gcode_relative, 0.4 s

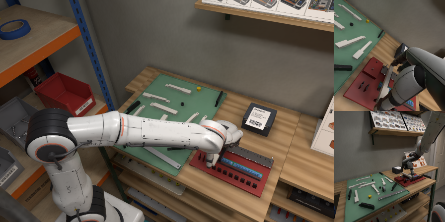R 492 -287 967, 4 0 -100, 100 -6 4, 93, tips 22 -9 177, 21 146 177, 9 64 89, -15 61 79, -31 60 72. Base. Camera -86 -450 1801, 58 38 -71, 47 -88 -9

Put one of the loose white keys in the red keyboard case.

G91 G1 X-1.2 Y-1.4 Z-4.3 A0.0 B0.0 C0.0 S77.6
